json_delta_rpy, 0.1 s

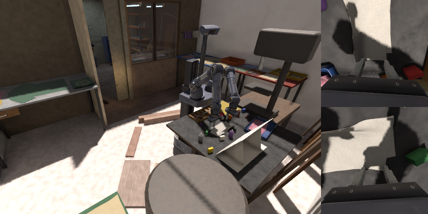R 410 -359 825, 0 -1 -100, -10 -99 1, 51. L 482 -171 847, 0 0 -100, -96 26 0, 54. Base. Camera 989 -1538 1759, -64 58 -51, 67 74 0

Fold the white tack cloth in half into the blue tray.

{"right": {"position": {"x": 0.3, "y": 1.4, "z": 0.8}, "rotation": {"roll": 0.0, "pitch": 0.0, "yaw": -0.7}, "grip": 0.54}, "left": {"position": {"x": 0.6, "y": -0.1, "z": -0.2}, "grip": 0.54}}
